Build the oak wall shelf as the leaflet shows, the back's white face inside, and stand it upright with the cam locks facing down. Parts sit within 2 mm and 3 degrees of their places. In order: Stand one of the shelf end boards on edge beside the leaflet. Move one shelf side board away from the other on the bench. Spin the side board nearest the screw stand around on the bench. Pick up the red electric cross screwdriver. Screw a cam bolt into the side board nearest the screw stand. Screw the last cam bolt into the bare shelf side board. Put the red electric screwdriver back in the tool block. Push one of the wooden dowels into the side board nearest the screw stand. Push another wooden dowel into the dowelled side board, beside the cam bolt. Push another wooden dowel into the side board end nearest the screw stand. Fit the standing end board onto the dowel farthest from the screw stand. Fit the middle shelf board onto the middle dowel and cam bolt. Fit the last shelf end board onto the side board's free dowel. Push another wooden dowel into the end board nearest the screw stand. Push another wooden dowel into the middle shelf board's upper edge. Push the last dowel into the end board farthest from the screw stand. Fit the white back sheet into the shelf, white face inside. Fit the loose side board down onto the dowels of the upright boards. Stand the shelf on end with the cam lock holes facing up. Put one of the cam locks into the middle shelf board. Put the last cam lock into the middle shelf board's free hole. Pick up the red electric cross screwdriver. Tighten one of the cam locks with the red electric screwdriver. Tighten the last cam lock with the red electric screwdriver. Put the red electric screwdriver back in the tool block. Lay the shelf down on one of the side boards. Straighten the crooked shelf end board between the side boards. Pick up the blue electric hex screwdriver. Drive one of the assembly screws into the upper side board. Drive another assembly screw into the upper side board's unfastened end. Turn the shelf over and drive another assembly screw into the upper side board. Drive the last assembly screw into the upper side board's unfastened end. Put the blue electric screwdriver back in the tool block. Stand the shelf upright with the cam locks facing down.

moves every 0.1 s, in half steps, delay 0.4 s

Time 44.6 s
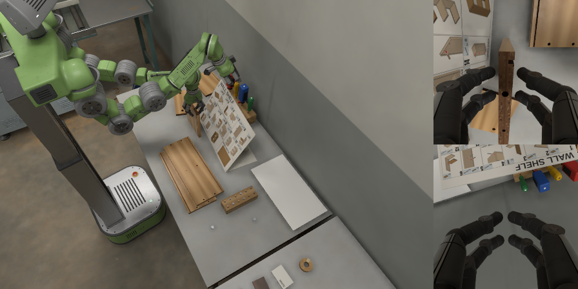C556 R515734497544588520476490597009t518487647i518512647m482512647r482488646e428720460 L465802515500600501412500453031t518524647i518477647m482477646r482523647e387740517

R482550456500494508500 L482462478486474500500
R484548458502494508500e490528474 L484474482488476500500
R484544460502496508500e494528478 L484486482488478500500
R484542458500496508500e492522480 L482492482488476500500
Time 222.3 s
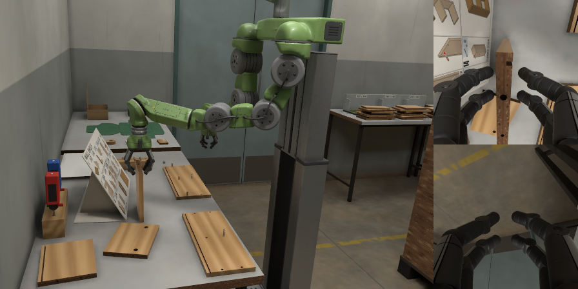C516 R497653802503591542400501505015t518485647i518516647m482515647r482485647e524586704 L431626606500600500596500528032t518524647i518476647m482476647r482525647e507565591

Lt500495500i500510500m500505500r500490500
Lt500496500i500504500m500505500r500495500
Lt500494498i500508497m500510497r500492497
Lt500479489i500529484m500530484r500472484
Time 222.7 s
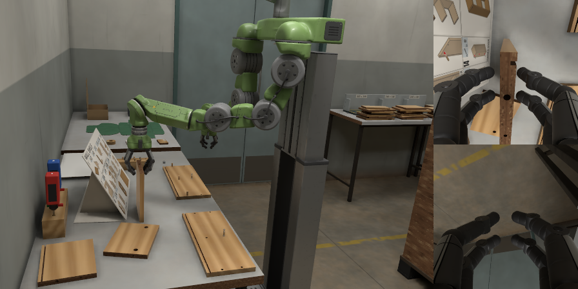C516 R497653802503591542400501505015t518485647i518516647m482515647r482485647e524586704 L431626606500600500596500528026t518520647i518478646m482479646r482522646e507565591

Lt500468480i500543469m500543469r500458469
Lt500470481i500541471m500541471r500459471
Lr500460472
Lt500470481i500542470m500542470r500459471
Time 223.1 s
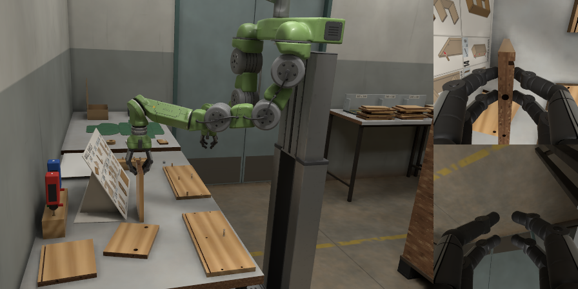C516 R497653802503591542400501505015t518485647i518516647m482515647r482485647e524586704 L431626606500600500596500528013t518514647i518485647m482485647r482514647e507565591

Lt500469480i500544468m500544468r500457469
Lt500468479i500544467m500544467r500457468
hold
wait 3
L504494497
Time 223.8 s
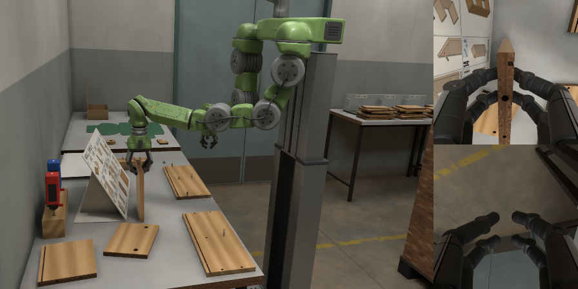C516 R497653802503591542400501505015t518485647i518516647m482515647r482485647e524586704 L431626606500600500596500528009t519512645i518487645m482487645r482512645e508566591

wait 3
Re498490502 L502476500
L504454497
L504450491500494502500
L508460480500486500500
L508462470500478500500
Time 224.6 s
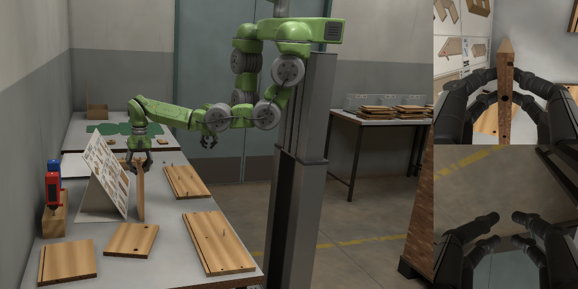C516 R497653802503591542400501505015t518485647i518516647m482515647r482485647e524586704 L431626606500600501596500528009t519512645i518487645m482487645r482512645e508565591

L509468465500474500500
L509476467500476498500
L508478472500478498500
L509476467500474500500
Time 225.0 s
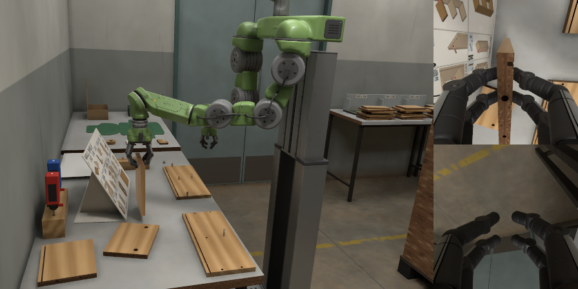C516 R497653802503591542400501505015t518485647i518516647m482515647r482485647e524584704 L432618604499600501595501532009t519512645i518487645m482487645r482512645e508561590

L510470459500470500500
L512470459500470500500
L510474461500472500500
L509480467498476498500
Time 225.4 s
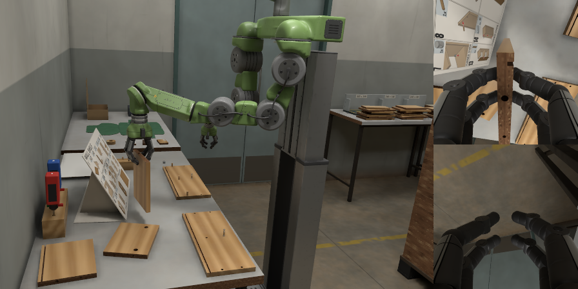C516 R497653802503591542400501505015t518485647i518516647m482515647r482485647e524584704 L433612597499600501587500549009t519512645i518487645m482487645r482512645e510559587

L508482470498478498500
L506482472500480500500
L506484472500480500500
L510486469500478498500
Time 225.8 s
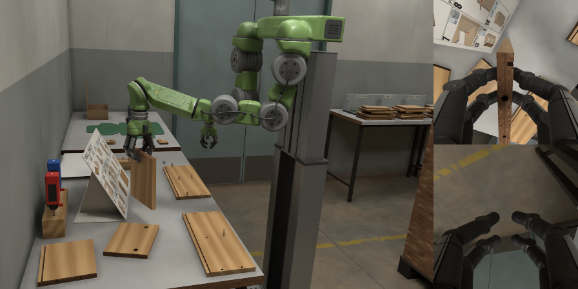C516 R497653802503591542400501505015t518485647i518516647m482515647r482485647e524584704 L435607589498600501574500567009t519512645i518487645m482487645r482512645e512556583

L509484467500476498500
L510486469500478500500
L508488472500480500500
L508492472498480500500
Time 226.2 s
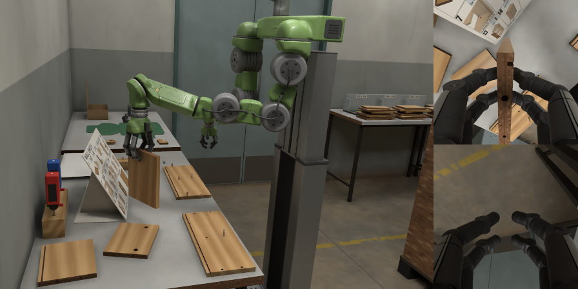C516 R497653802503591542400501505015t518485647i518516647m482515647r482485647e524584704 L436604583499600501563500578009t519512645i518487645m482487645r482512645e513554581

L508492470498478500500e504500489
L511496467500476498500e503502487
L511498463500476498500
L510500461500476500500
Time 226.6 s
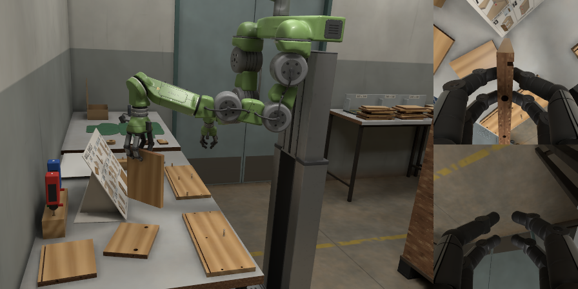C516 R497653802503591542400501505015t518485647i518516647m482515647r482485647e524584704 L437602576499600501549500587009t519512645i518487645m482487645r482512645e514552578

L511502465500476500500
L510500478500484500500
L505498493
hold
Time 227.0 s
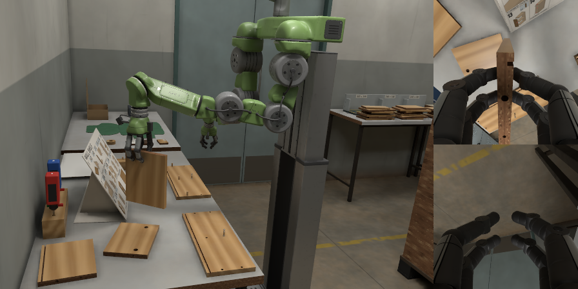C516 R497653802503591542400501505015t518485647i518516647m482515647r482485647e524585704 L439601570499600500533500594009t519512645i518487645m482487645r482512645e515553576

hold
Li500545466m500545466
hold
L504498497
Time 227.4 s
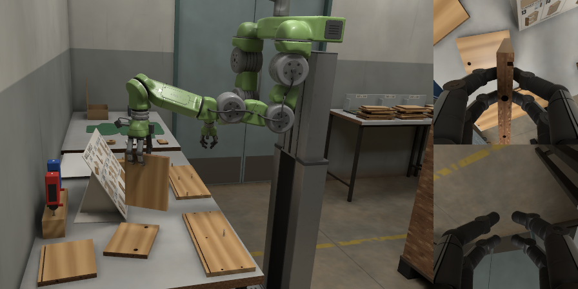C516 R497653802503591542400501505015t518485647i518516647m482515647r482485647e524585704 L440602565499600500522500598009t519512645i518487645m482487645r482512645e516553574

L504500499
hold
hold
hold
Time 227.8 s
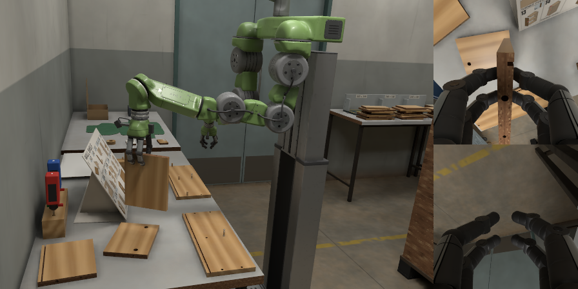C516 R497653802503591542400501505015t518485647i518516647m482515647r482485647e524585704 L440602565499600500522500597009t519512645i518487645m482487645r482512645e516553574

B499498500
L504496497 B496493500
B491485500
B485477499
B480469499
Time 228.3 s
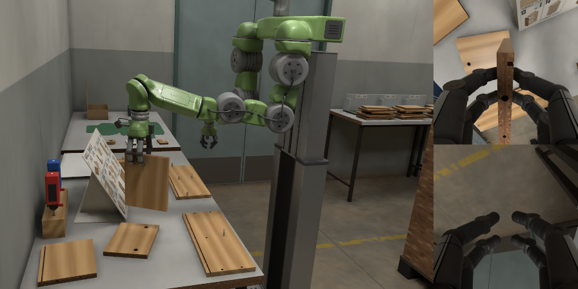C516 R497653802503591542400501505015t518485647i518516647m482515647r482485647e524585704 L440603565499600500522500597009t519512645i518487645m482487645r482512645e516553574

B476462499
B473456500
B470452499
B467448499
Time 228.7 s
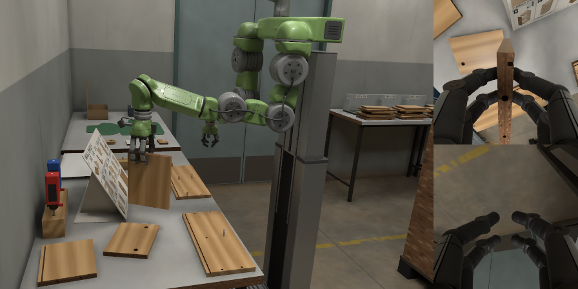C516 R500652809503591542400501506015t518485647i518516647m482515647r482485647e525585711 L442603572499600501523500597009t519512645i518487645m482487645r482512645e518553581

B465445499
B464442499
B463441499
B463441499
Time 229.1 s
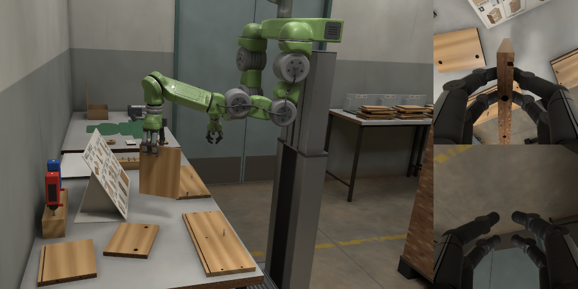C516 R506653832503591542400501506015t518485647i518516647m482515647r482485647e531585732 L448602596499600500523500597009t519512645i518487645m482487645r482512645e523553601

B464443499
B466445499
B468449499
B470453499
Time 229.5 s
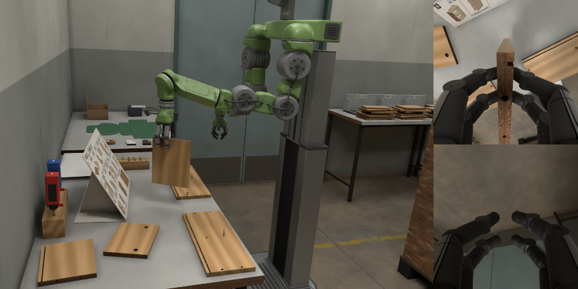C516 R515653861503591542400501506015t518485647i518516647m482515647r482485647e539585760 L456602625499600500523500597009t519512645i518487645m482487645r482512645e531553630

B473458500
B478464500
B482471500
B486478499
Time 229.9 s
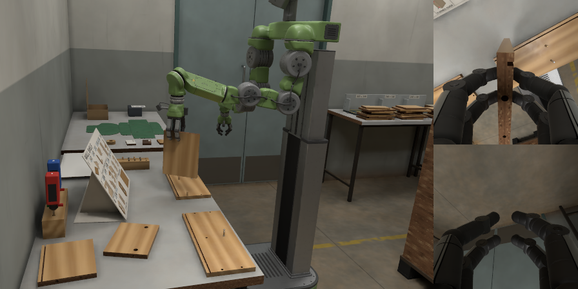C516 R523653888503591542400501506015t518485647i518516647m482515647r482485647e547585787 L463602652499600500523500597009t519512645i518487645m482487645r482512645e538553657

B491486500
B497494500
hold
hold
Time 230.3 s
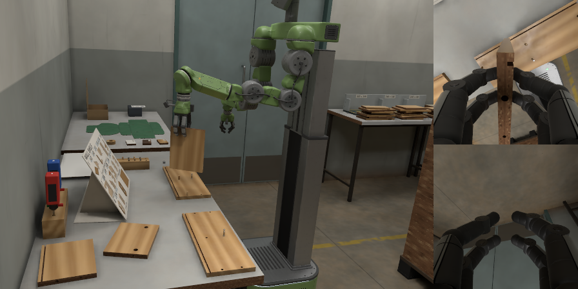C516 R528653904503591541400501506015t518485647i518516647m482515647r482485647e552585805 L468602668499600500523500597009t519512645i518487645m482487645r482512645e543553675

hold
hold
hold
hold
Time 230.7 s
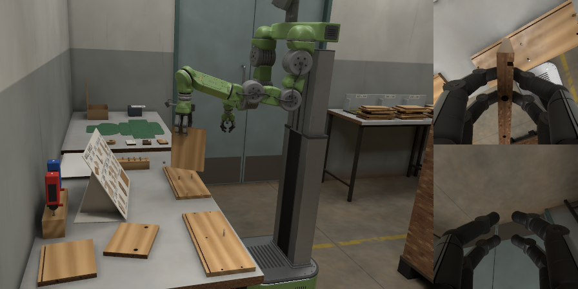C516 R528653907503591542400501506015t518485647i518516647m482515647r482485647e554585809 L468602671499600500523500597009t519512645i518487645m482487645r482512645e545553679

hold
hold
hold
L506500482500488500500
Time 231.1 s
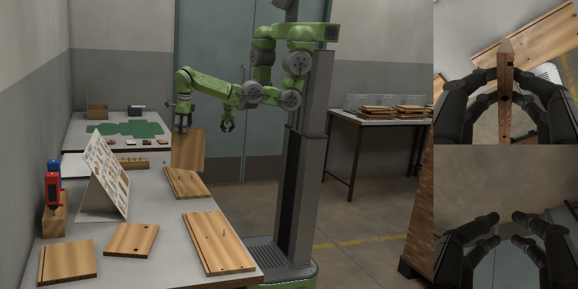C516 R528653907503591542400501506015t518485647i518516647m482515647r482485647e553585809 L468602671499600500523500597009t519512645i518487645m482487645r482512645e545553679

L510502469500476498500r500457469
L514506458502470498500
L514510452500466500500
L514514452500468500500
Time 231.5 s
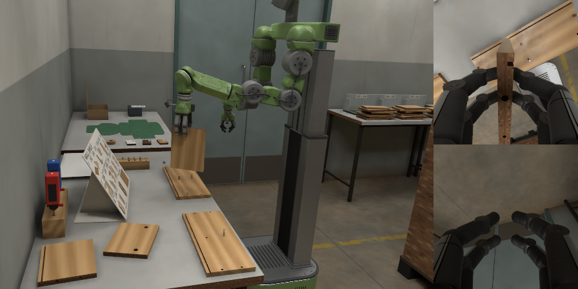C516 R528653907503591542400501506015t518485647i518516647m482515647r482485647e553585809 L468603670499600500523500597009t519512645i518487645m482487645r482512645e545553679

L511514457500472498500
L512516461500476498500
L515518462500476500500
L518522457500476500500
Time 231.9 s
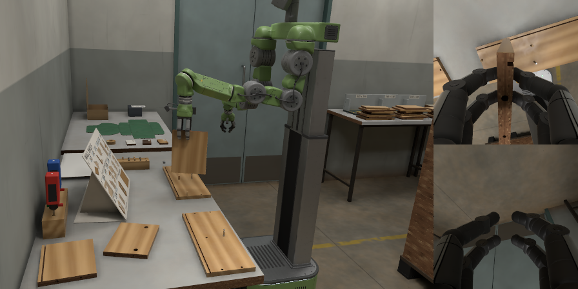C516 R528653907503591542400501506015t518485647i518516647m482515647r482485647e553585809 L470604663500600500502500600009t519512645i518487645m482487645r482512645e546553676

L520520457498476500500
L516514470498484500500
hold
L504496499
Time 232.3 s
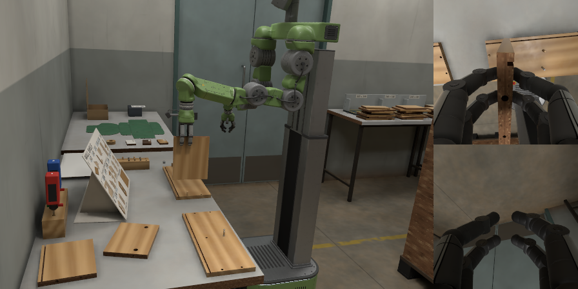C516 R528653907503591542400501506015t518485647i518516647m482515647r482485647e553585810 L473609653500600501480499598009t519512645i518487645m482487645r482512645e547554673

hold
L504498497
L509500486
L515500472
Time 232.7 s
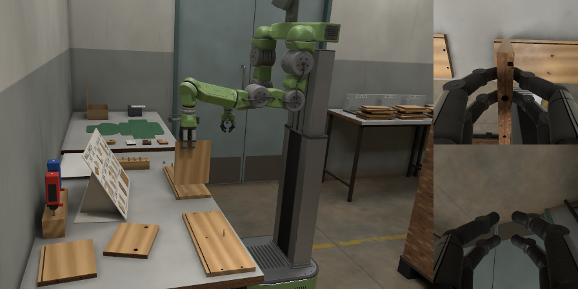C516 R528653907503591542400501506015t518485647i518516647m482515647r482485647e553585810 L475612648500600500471500596009t519512645i518487645m482487645r482512645e549556671

L515504466500502498500
L516506468
Re500498500 L512512479e503516493
L508518490e501516496
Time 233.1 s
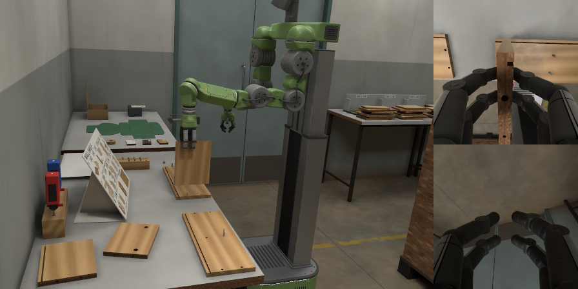C516 R528653907503591542400501506015t518485647i518516647m482515647r482485647e553585810 L476613646500600500472500596009t519512645i518487645m482487645r482512645e549556671

L503512495e500508498
hold
hold
L504496499
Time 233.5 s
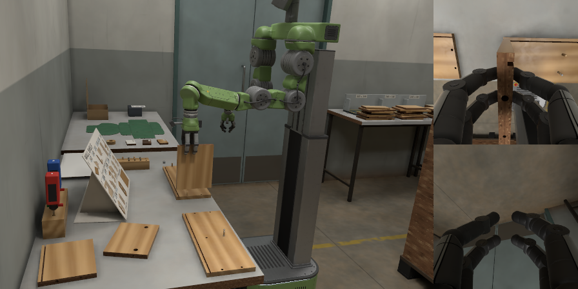C516 R528653907503591542400501506015t518485647i518516647m482515647r482485647e553584810 L478615641500600499472501596009t519512645i518487645m482487645r482512645e550558668

L504498499500502500500
hold
L504498499498502500500
hold
hold
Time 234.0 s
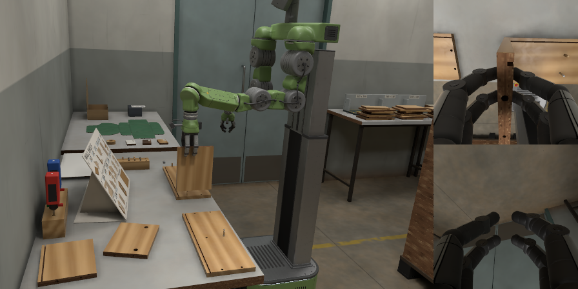C516 R528653907503591542400501506015t518485647i518516647m482515647r482485647e553585810 L478616641501600499472501596009t519512645i518487645m482487645r482512645e550559668

L502496500
hold
Lr501458470
L502500500500498498500
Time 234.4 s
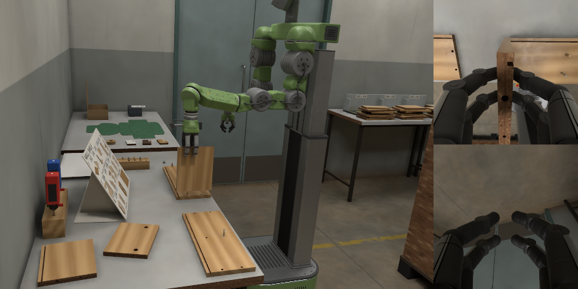C516 R528653907503591542400501506015t518485647i518516647m482515647r482485647e553585810 L478617640500600498474502596009t519512645i518487645m482487645r482512645e550559669

L502502498
L502504498
L504504497
L504506499
L504506499
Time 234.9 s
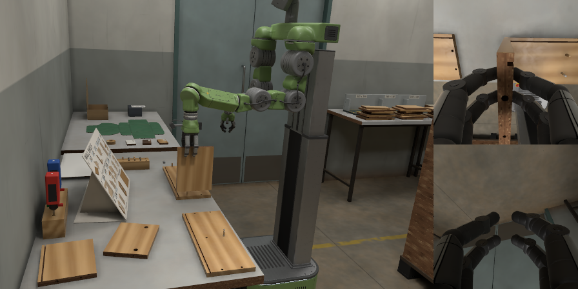C516 R528653907503591542400501506015t518485647i518516647m482515647r482485647e553585810 L478617641501600498473502596009t519512645i518487645m482487645r482512645e550559669

hold
hold
L502510500
L502520500
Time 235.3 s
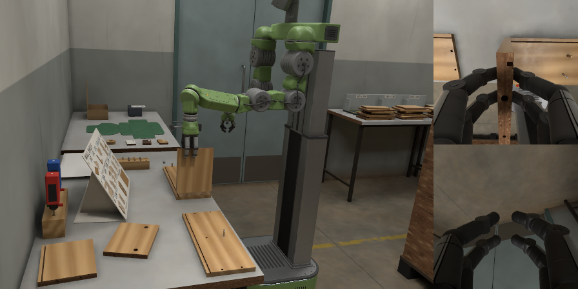C516 R528653907503591542400501506015t518485647i518516647m482515647r482485647e553585810 L478619640501600498473502596009t519512645i518487645m482487645r482512645e550560669

L504526499
L504530499i501545465m501545465r501457470
L504536497
L504544497t500468479i500546465r500455466
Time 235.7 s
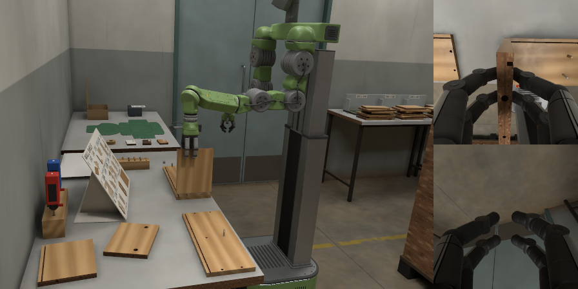C516 R528653907503591542400501506015t518485647i518516647m482515647r482485647e553585810 L478620641501600498473502596009t519512645i518487645m482487645r482512645e550560669

L504548497t500467478m500546464r500455465
L506552499t500467477i500547463r500454464
L506550499m500547463
hold
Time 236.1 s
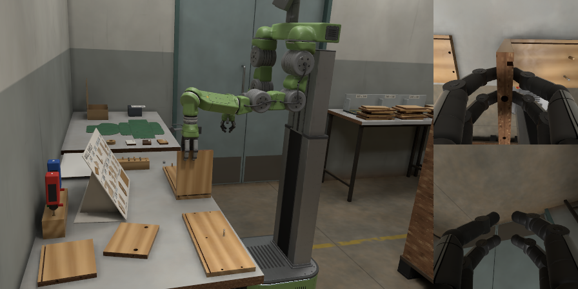C516 R529653907503591541400501506015t518485647i518516647m482515647r482485647e553584809 L478622640500600497473502596008t519512645i518487645m482488645r482512645e549561668

hold
L504534497
L504522497
L504510497
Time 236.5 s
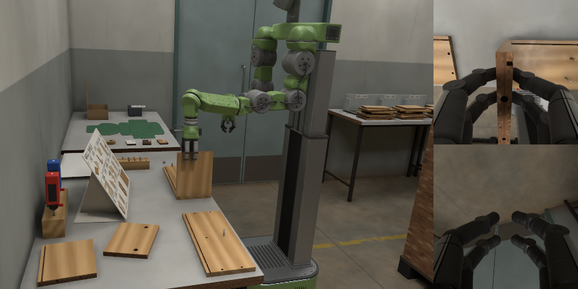C516 R529653907503591541400500506015t518485647i518516647m482515647r482485647e553584809 L478623641499600497473503596008t519511644i518487645m482487645r482512644e549562668

L504502499t500474485i500538475m500538475r500463476
L504500499t500490496i500515494m500515494r500485494
Lt500501500i500500501m500501500r500499500
Li500499500m500499500r500500499
Lt500501499i500499499m500499499r500500499
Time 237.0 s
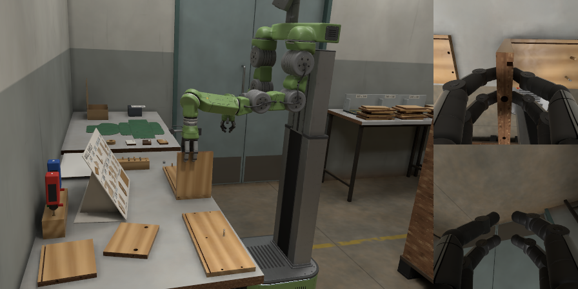C516 R529653907503591542400501506015t518485647i518516647m482515647r482485647e553585809 L478623640500600498473502596008t519511644i518487645m482488645r482512644e550562668

Lt500501499i500499499m500499499r500501499
Lt500502500i500498500m500499500
Lm500499500
Li500499500
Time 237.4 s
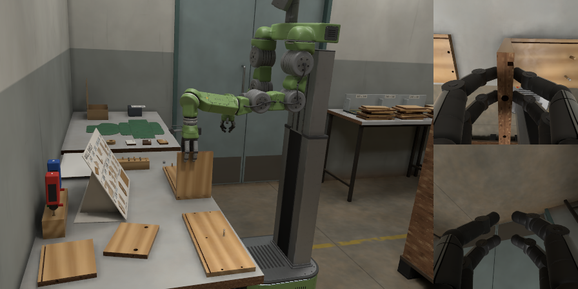C516 R528653907503591542400501506015t518485647i518516647m482515647r482485647e553585809 L478623640501600498473502596013t519514645i518485646m482486646r482515645e550561669

Lt500499500
hold
hold
L502468498t500506501i500494501m500493501r500507501
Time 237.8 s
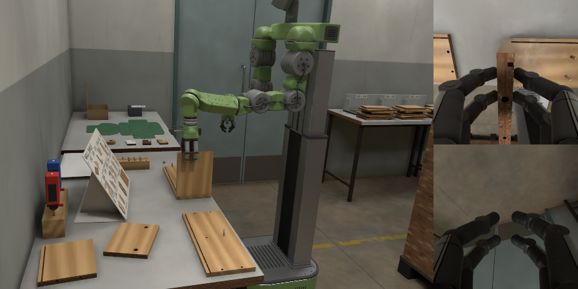C516 R528653907503591542400501506015t518485647i518516647m482515647r482485647e553585809 L478623640501600498473502596017t519516645i518483645m482484645r482516644e550562669

L502436498t500511501i500490501m500490501r500510501
L499426494503498505500t500510502m500490501r500510502
L498438490510496508500t500507501
L492444479517494515500i500497501r500504501
L486446470521494522500
Re500498500 L485452468521494522500i500499500e504490471
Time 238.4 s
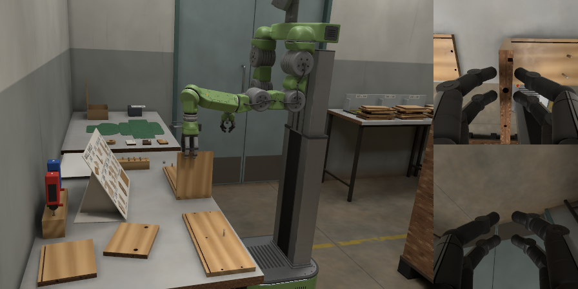C516 R528653907503591542400501506015t518485647i518516647m482515647r482485647e553584810 L478616640501600498473502596026t519521645i518478646m482479646r482521645e550558669

L488464474518494519500m500499500
L493480485511496512500
hold
L502498502
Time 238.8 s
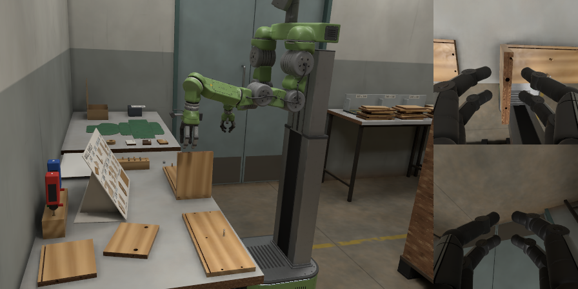C516 R528653907503591542400501506015t518485647i518516647m482515647r482485647e553585810 L475604637490599508470489595039t519528646i518472647m482473646r482527647e551553665

hold
hold
B503503500
B507509500
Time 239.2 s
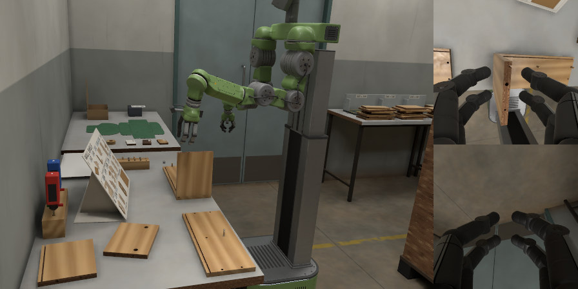C516 R528653907503591542400501506015t518485647i518516647m482515647r482485647e553584810 L473599634480597516469478592039t519528646i518472646m482472646r482528647e551552661

B513517500
B518523499
B524529499
B528535500
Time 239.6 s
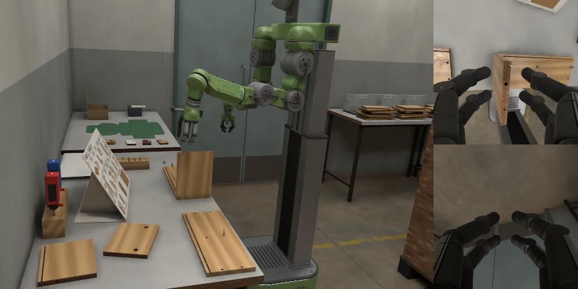C516 R528653907503591542400501506015t518485647i518516647m482515647r482485647e553584809 L473598634480597516469478592039t519528646i518472646m482472646r482528647e551552661

B532540500
B535545499
B538548499
B541551499
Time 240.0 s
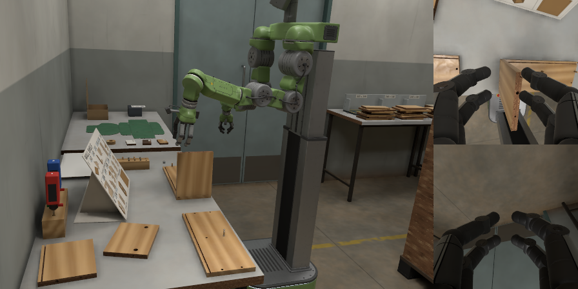C516 R524653896503591542400501507015t518485647i518516647m482515647r482485647e549584798 L469598623480597516469478593039t519528646i518472646m482472646r482528647e546552650

B543553499
B544555499
B544556500
B544556500
